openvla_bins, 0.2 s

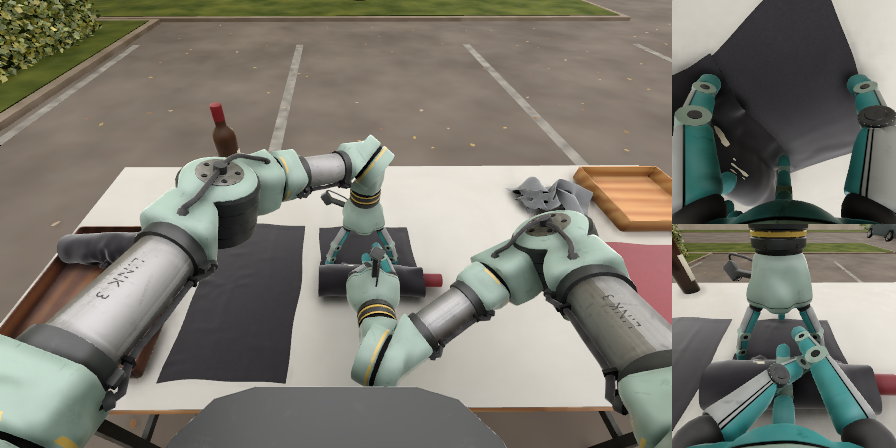R 63 59 627, 0 -53 85, 87 42 27, 32, tips 0 34 129, 13 12 156, -18 9 156. L 57 56 733, 0 71 71, 0 -71 71, 142, tips 0 82 146, 71 -41 147, -71 -41 146. Base. Head 0 45. Camera 1397, 0 -70 -71

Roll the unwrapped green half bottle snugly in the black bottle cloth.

128 130 126 128 128 128 63 128 128 128 128 128 128 130 127 127 129 130 126 128 128 128 255 128 128 128 128 128 128 128 128 128 128 128 128 128 128
